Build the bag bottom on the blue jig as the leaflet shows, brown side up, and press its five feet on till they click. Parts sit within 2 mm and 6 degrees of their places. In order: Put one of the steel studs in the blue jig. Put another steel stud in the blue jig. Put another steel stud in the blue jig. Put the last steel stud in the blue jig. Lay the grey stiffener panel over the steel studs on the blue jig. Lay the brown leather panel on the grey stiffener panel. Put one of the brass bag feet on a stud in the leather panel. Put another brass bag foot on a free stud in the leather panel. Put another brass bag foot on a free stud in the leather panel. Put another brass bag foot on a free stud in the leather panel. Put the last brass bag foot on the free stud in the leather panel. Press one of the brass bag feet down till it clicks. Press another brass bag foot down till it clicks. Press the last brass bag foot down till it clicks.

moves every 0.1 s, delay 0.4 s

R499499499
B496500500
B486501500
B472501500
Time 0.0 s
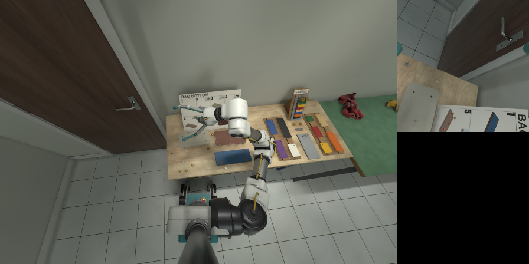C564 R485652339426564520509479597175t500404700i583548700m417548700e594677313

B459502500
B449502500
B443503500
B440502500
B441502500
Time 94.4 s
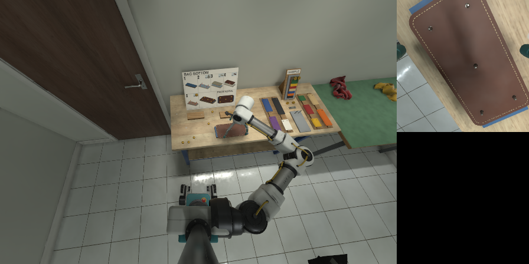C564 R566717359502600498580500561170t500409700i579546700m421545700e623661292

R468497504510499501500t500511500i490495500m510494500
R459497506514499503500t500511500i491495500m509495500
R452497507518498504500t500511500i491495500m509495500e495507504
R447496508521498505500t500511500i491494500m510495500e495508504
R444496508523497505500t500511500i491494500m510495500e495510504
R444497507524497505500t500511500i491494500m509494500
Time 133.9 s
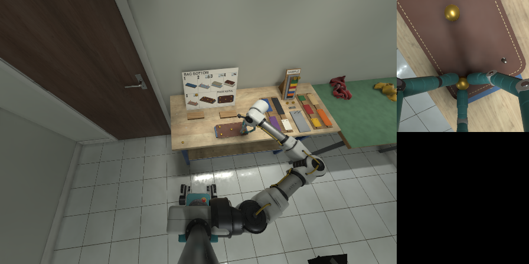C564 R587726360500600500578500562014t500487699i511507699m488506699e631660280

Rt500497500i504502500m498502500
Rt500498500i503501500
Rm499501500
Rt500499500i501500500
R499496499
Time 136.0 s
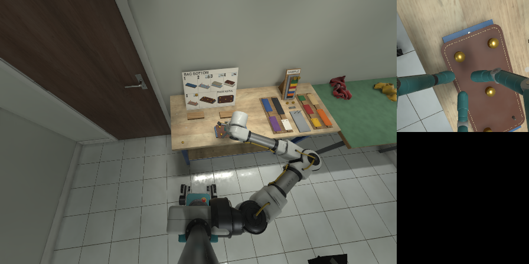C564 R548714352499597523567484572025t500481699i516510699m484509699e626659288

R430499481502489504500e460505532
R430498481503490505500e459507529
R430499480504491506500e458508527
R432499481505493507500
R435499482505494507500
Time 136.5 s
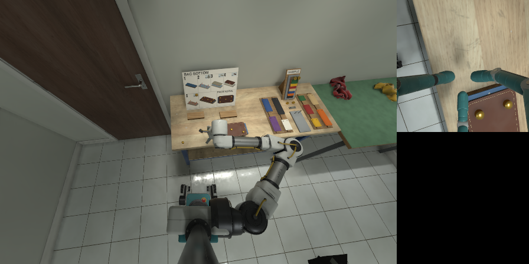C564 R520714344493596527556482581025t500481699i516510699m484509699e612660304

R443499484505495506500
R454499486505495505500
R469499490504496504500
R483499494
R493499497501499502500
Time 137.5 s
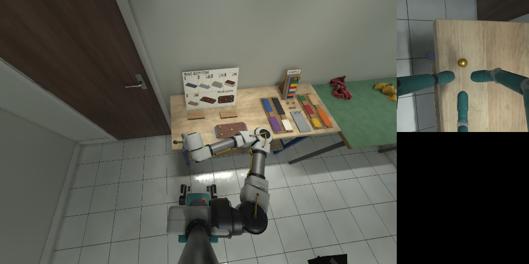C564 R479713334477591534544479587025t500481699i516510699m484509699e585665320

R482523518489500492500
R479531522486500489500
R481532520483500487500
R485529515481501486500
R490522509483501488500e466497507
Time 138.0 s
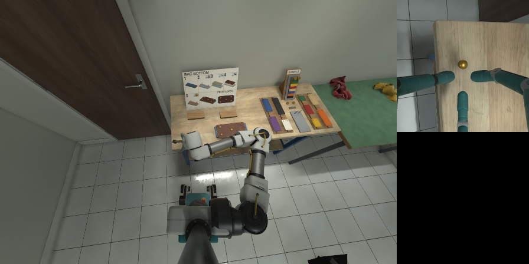C564 R478715336477592531544481588025t500481699i516510699m484509699e583666320

R494517504486500490500
R497512502491500494500
R499508500495500496500
R499505500
R499502499
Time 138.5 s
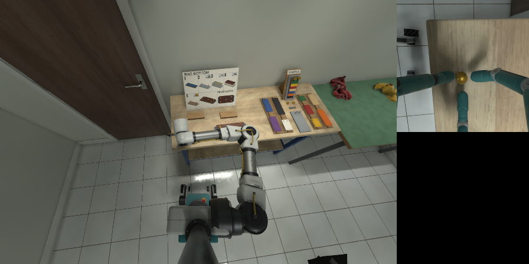C564 R473727341494599509543495590025t500481699i516510699m484509699e567666324

hold
hold
Rm499501500
hold
hold
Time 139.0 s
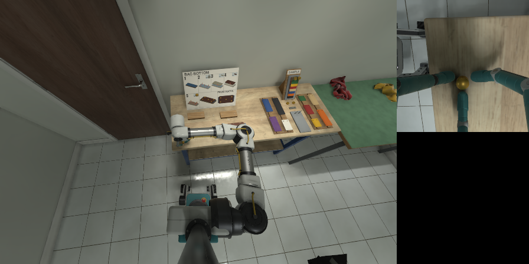C564 R473731342500600500543500590025t500481699i516510699m484509699e562666325

R500500499
Ri501500500
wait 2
R499500499t500503500i498499500m502499500
Rt500505500i496498500m504498500
hold
Rt500505500i496498500m504498500
Rt500505500i496498500m503498500
Rt500505500i496498500m504498500
Rt500502499i497498499m503498499
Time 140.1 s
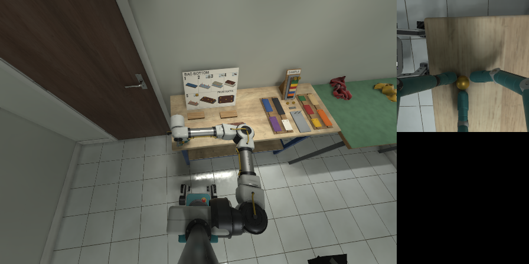C564 R473731342500600500543500590020t500484699i514508699m486509699e563666325

Rt500505498i493496497m507495497
R499500499
R499496499
R500491499501500501500m506497498
R502483499502501502500
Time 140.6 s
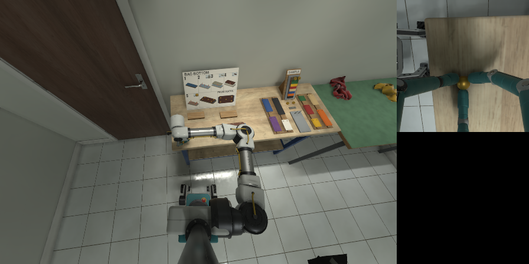C564 R473731342500600500543500590015t500487700i512508700m487508700e562666325

R508476500504502502500
R522472503507503502500
R538472506510503503500
R553477508513504504500
R562483510515505505500
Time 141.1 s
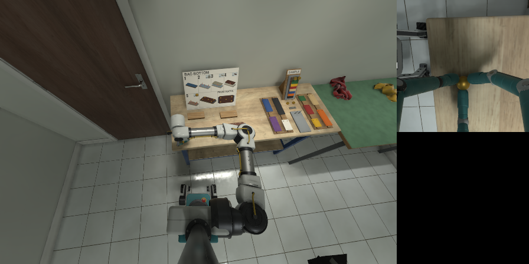C564 R473728341499600501543499590014t500488699i511507699m488507699e563665325

R565490510516506505500e575500471
R566494510516507506500
R567496511515507505500
R567496511513508504500
R566497512510509502500
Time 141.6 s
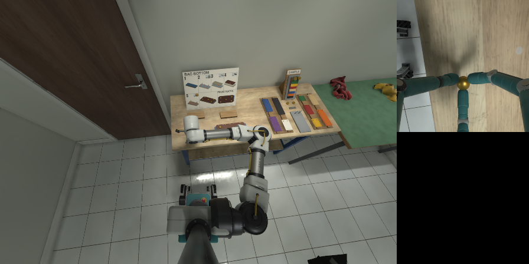C564 R488719345494599516547489587014t500488699i511507699m488507699e582662321

R565496513507509500500e552499457
R565496514504510499500e547495458
R565495514503510498500e540493460
R565496514503510497500e537494460
R565496514503509496500e534495460
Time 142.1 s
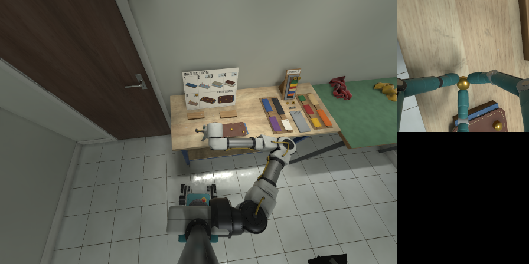C564 R518718352491593537559475577014t500488699i511507699m488507699e610665305

R565496514504509496500e530495460
R565496514505508496500
R565496513506508496500
R565496513506507495500
R562496513506506495500
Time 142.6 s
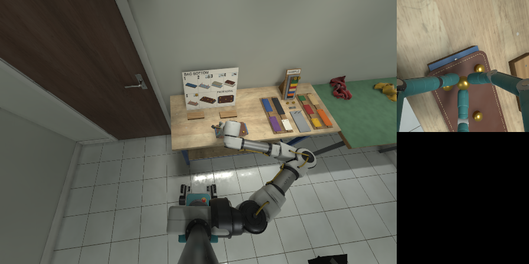C564 R545716359499591542567470567014t500488699i511507699m488507699e626662289

R557497512505505495500
R546497509504504496500
R535497507503504497500
R520497504
hold
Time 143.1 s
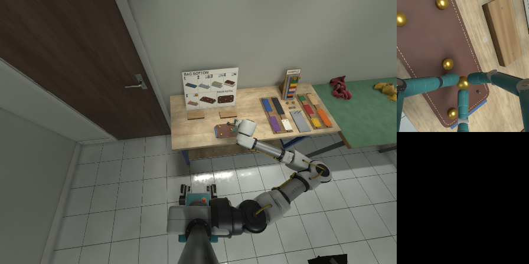C564 R572715365508587548572461558014t500488699i511507699m488507699e635661273

R503498500
hold
hold
hold
R499501504497500500500
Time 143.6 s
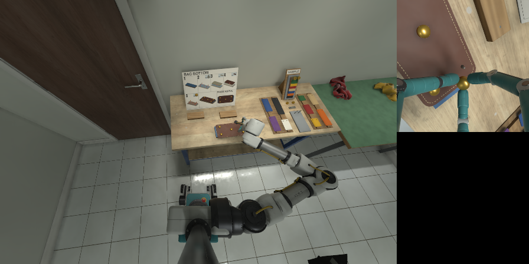C564 R584714368513585550573458554014t500488699i511507699m488507699e638660266

R499504509493500501500e495496513
R500507515488500503500
R500510519484500504500
R500510519481500505500
R500509518480500505500
R500509514479500505500
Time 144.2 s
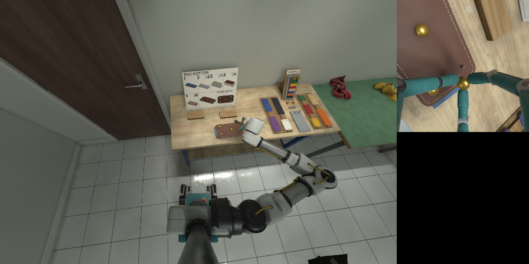C564 R584715369513586549573458554014t500488699i511507699m488507699e638660268

R500508511480500505500
R499508508481500505500
R499507505483500504500
R499506503487500503500i495496498m507497497
R499505501491500502500
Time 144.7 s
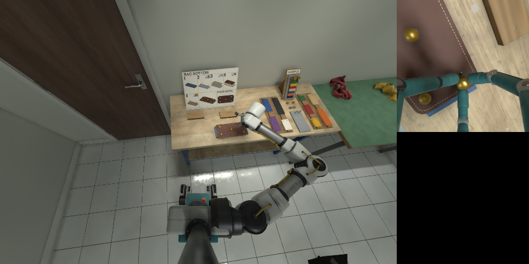C564 R585721375506597524575479563014t500488699i511507699m488507699e631659281

R499504500
R500503499
hold
hold
hold
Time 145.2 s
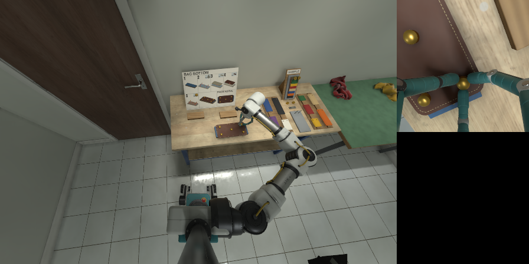C564 R585724375501600503576498565014t500488699i512507699m488507699e624659291

Rt500504499i495498499m504497499
Rt500501500i498499500m501499500
Rt500499500i501500500m499500500
Rt500498500i501500500m499501500
Rt500498500i502501500m499501500
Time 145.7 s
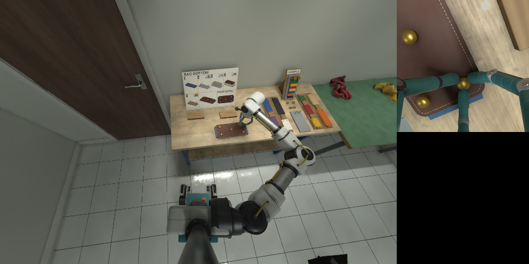C564 R585725375500600500576500565014t500488699i512506699m489508699e623659292

Rt500498500i502501500m498501500
Rt500496500i503502500m497502500
Rt500496500m498501500
Rm498500500
hold
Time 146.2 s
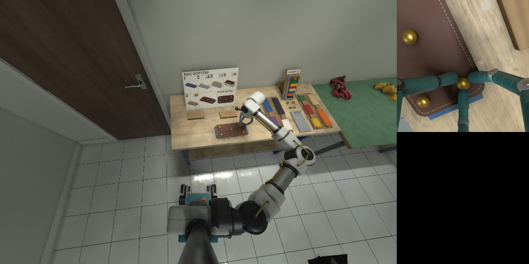C564 R585725375500600500576500565018t500485700i514507700m487509699e623659292

hold
R499497499
R499495499501499500500
R498492498503500499500
R498491497506500499500
R498489495510500498500
R499487493514500497500
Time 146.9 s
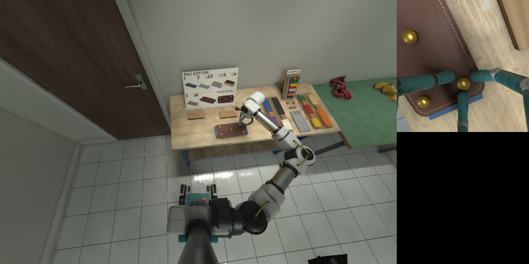C564 R585725375500600500576500565025t500481700i517509700m484509699e623659292

R497485490517500496500
R496484488519500495500
R496484486519500495500e521498467
R495484486518500496500
R496486486515500497500
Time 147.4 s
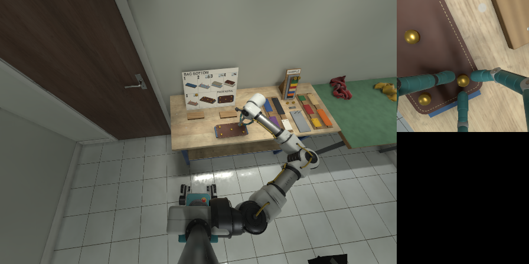C564 R585722375502599510576492565025t500481700i517509700m484509699e627659287

R495488488512500498500
R497492492
R497495496504499499500
hold
hold
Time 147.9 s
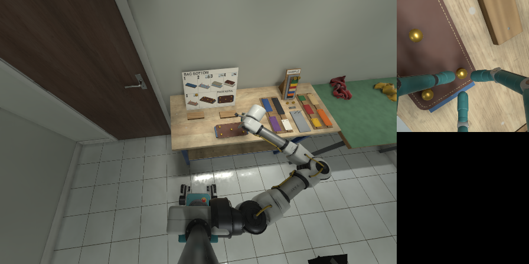C564 R584716372509593535575471560025t500481700i517509700m484509699e634658276

hold
R501503503501503501500t500503500i497499500m502499500
R502508508501506502500t500505500i495498500m504498500
R502511510503511504500t500505500
R502512509504515506500t500505500i495497500m503498501
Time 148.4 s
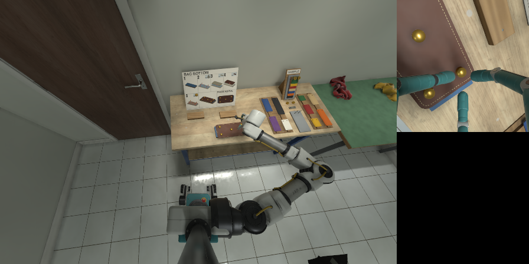C564 R583714371510591541574466558025t500481700i517509700m484509699e636658273

R501511507506518508500t500505500i495497500m503498500
R501510505507520509500t500505500m504498500
R500511503506520509500t500505500i495497500m505497500
R499510501506518509500t500505500i495497500
R499508500504513506500t500505500i495497500m504497500
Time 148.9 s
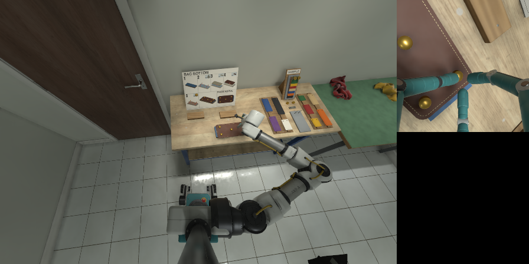C564 R584717374510590542580468550015t500487700i511507700m488507699e635660273

R499507499t500504500m505497500
R499506499t500502499m502499499
R499507499t500506498i491494496m507495497
R500506500500500500500t500507497i490493495m508494496
R500505499
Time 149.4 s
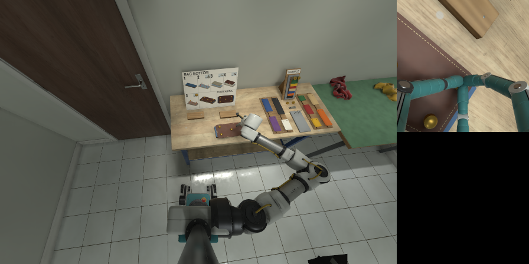C564 R585722376511588547594475523000t500495700i505504700m493504700e635663272

hold
Ri491494496
hold
hold
R500496498
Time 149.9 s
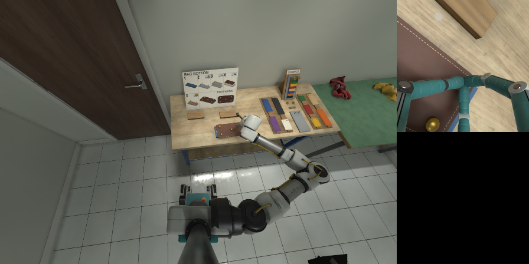C564 R585723377511587548595476522000t500496699i504504700m495505699e636664273

R500488493
R502484478499501500500e508489485
R503484463
R504492457500502500500
R503500461500503500500
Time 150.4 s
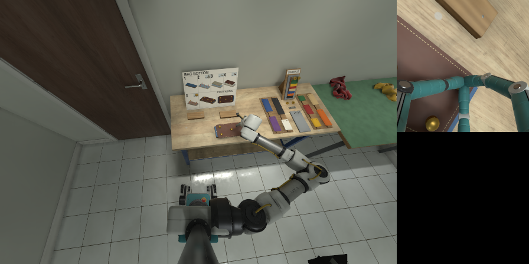C564 R585722376511587547595476522000t500496699i504504700m495504699e636664272

R501507473
R500510484
R499510493500501500500
R499508497t500505499i493495497m506496498
R499507498
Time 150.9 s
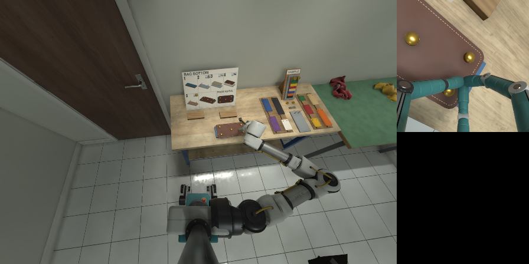C564 R586719363512587547595476519000t500496699i504503700m495504699e639661263

R499506499i492494497
Rt500506498i491494496m507495497
hold
Rm507494497
hold
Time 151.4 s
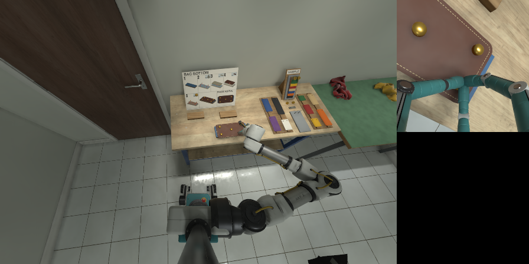C564 R587722361513587547595476518000t500496699i505504700m495504699e640661261

hold
R499497499
R496489500499499500500
R482485503499497500500
R467483507500496499500t500505498m506495497
R454489510500494499500t500506498m507495497e486504534
R450494511500492500500e484505535
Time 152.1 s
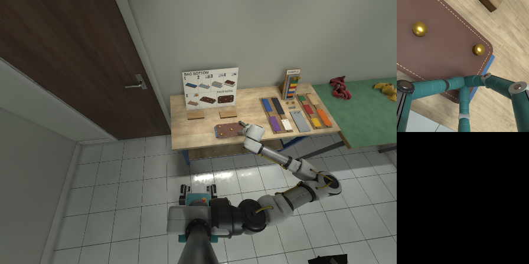C564 R587722361513587547595476518000t500497699i505504700m495505699e641661261

R455500510500491500500e486504529
R465504507500491500500
R478508504500493500500
R488509501500495500500t500505498i493495497m506496498
R495509500
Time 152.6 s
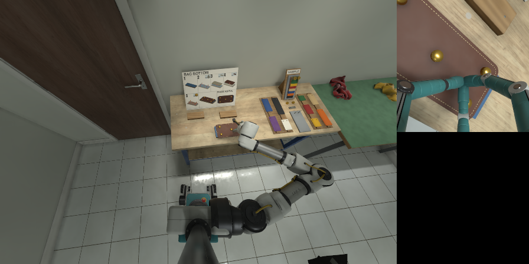C564 R574719364510588547594476524000t500496700i504504700m495504699e636662271

R497508499500498500500
R498507499
R499506499
Rt500506498i491494496m507494497
R499505499500500500500
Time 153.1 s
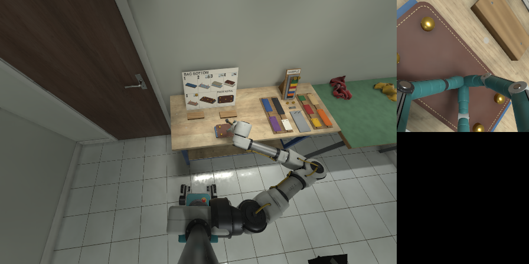C564 R565721366506588548591476533000t500496699i505504700m495504699e633664276

hold
hold
hold
R499496499
R496489497498499500500
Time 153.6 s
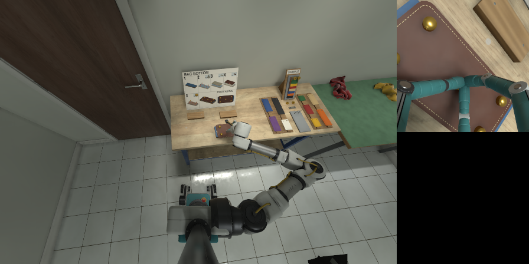C564 R565723366505587548591476534000t500497699i505504700m495505699e633665277

R484485491497498500500
R469483484496496500500
R458488479494494500500
R454493477493493500500e485496524
R460499480493492500500
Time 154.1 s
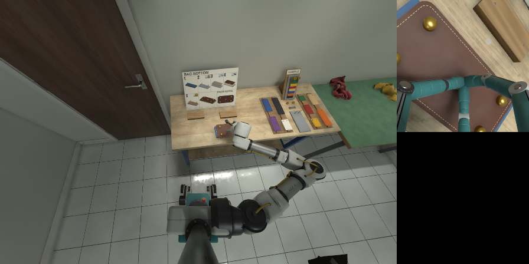C564 R565722366505588548591476534000t500496699i505504700m495504699e633665276

R468504484493492500500
R480508490494493500500
R489510494495495500500t500505499i492495497m505496498
R495510497
R498508498
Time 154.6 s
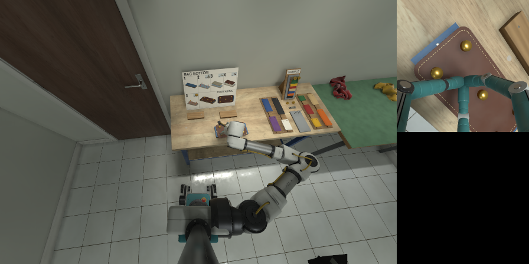C564 R551718359502591542588479542000t500496699i505504700m495504699e628663285

R499506499t500505498i493495497
R499506499t500506497i491494496m508495497
hold
Rt500506498i491493496
hold
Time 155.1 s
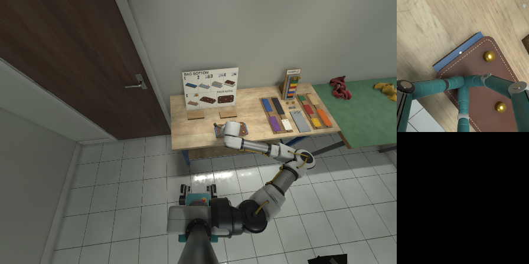C564 R545722356499593536585482550000t500496700i505504700m495504700e626665288

hold
R500496500500500500500
R499488504501500500500
R497485519503500500500
R495485533506500500500
R494493539508499500500e493501509
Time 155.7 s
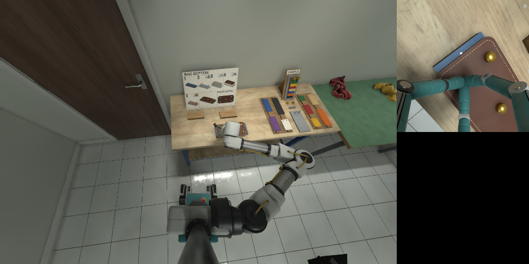C564 R545723356499593536585482550000t500497699i505504700m495505699e626665289

R494501535509499501500
R496507523509499501500
R497510512507500501500
R499510505505500500500
R499509501t500505499i492495497m505496498
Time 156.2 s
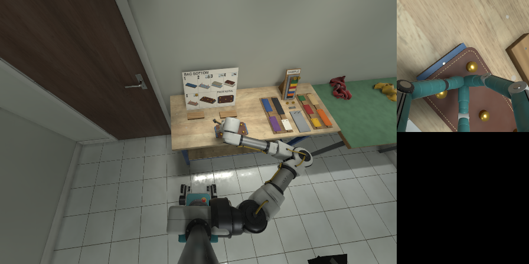C564 R544719364499592540585480549000t500496699i505503700m495504699e624664291

R499507499
R499506498
Rt500506498i490493496m507494497
R499505499
hold
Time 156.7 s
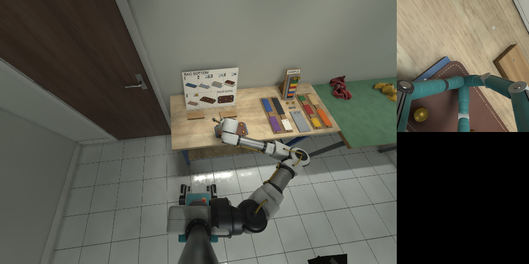C564 R543722371498588548585476548000t500496699i505504700m495504700e623667291

hold
R500491499t500499500i496496498m502497499
R502477497t500466508i526513506m473513507
R509459490498500499500t500439507i563535504m438534505e508478495
R518448481497501497500t500426500i573542498m426542498e513471489
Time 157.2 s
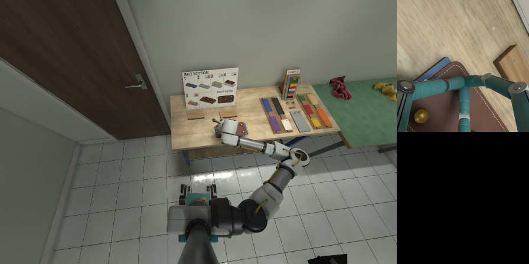C564 R543723372498587549585475547000t500497699i505504701m495505700e623668291

R527450472495501496500t500441492i552530492
R533459468494501495500
R531472469494501495500
R525482475
R514490484497501497500
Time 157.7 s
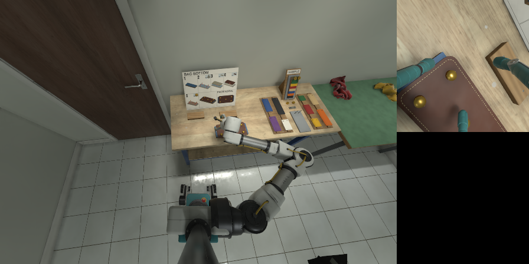C564 R546713369499588547584476548124t500436706i561535706m439535706e625662290

R507495492
hold
hold
hold
hold
